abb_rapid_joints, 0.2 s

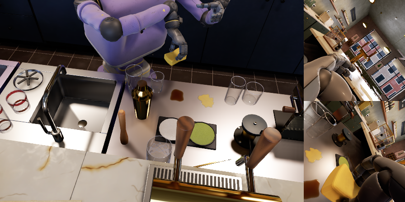R joints 113 12 -91 106 59 -107 83, 522 -48 417, 11 -33 -94, 99 -3 13, 36, tips 16 14 106, 26 65 107, 7 65 107. L joints 58 25 -17 113 79 -52 82, 536 86 596, -15 -98 11, -99 15 1, 83, tips 17 11 104, 26 -92 107, 7 -92 107. Torso joints 258. Camera 1187 -716 1212, -49 40 -77, 60 80 3
T_ROB_R: MoveAbsJ [113.5,12.4,-90.9,106.0,58.8,-107.4,83.3], vmax, fine, tool0;
T_ROB_R: g_MoveTo 35.6;
T_ROB_R: Set_thumb [16.2,13.9,106.1];
T_ROB_R: Set_index [26.3,65.1,107.3];
T_ROB_R: Set_middle [7.2,65.1,107.3];
T_ROB_L: MoveAbsJ [58.0,24.9,-16.5,113.1,78.7,-52.0,82.0], vmax, fine, tool0;
T_ROB_L: g_MoveTo 82.6;
T_ROB_L: Set_thumb [16.7,10.8,104.2];
T_ROB_L: Set_index [26.3,-91.7,106.6];
T_ROB_L: Set_middle [7.2,-91.7,106.6];
Set_torso [258.0];

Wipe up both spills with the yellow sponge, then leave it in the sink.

T_ROB_R: MoveAbsJ [109.2,11.9,-94.7,103.0,52.9,-100.8,80.9], vmax, fine, tool0;
T_ROB_R: g_MoveTo 20.6;
T_ROB_R: Set_thumb [17.3,20.7,105.9];
T_ROB_R: Set_index [26.3,60.9,105.9];
T_ROB_R: Set_middle [7.2,62.1,106.0];
T_ROB_L: MoveAbsJ [58.1,24.9,-16.5,113.2,78.7,-52.1,82.1], vmax, fine, tool0;
